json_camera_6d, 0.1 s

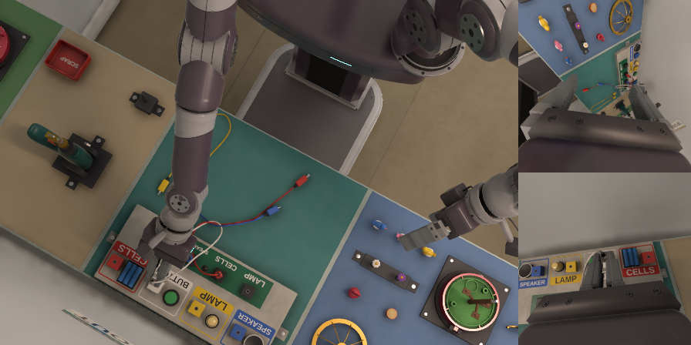R -207 207 1255, -35 76 55, -89 -45 7, 12. L 296 104 1131, -54 38 75, -68 33 -65, 94. Base. Camera 1385, 1 -21 -98
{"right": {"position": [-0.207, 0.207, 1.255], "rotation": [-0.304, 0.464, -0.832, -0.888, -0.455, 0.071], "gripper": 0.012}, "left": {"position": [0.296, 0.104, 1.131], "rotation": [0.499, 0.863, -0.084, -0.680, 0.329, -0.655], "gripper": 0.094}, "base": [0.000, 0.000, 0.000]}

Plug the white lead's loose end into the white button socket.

{"right": {"position": [-0.211, 0.215, 1.272], "rotation": [-0.324, 0.446, -0.835, -0.879, -0.469, 0.090], "gripper": 0.000}, "left": {"position": [0.296, 0.104, 1.131], "rotation": [0.498, 0.863, -0.084, -0.680, 0.329, -0.655], "gripper": 0.094}, "base": [0.000, 0.000, 0.000]}
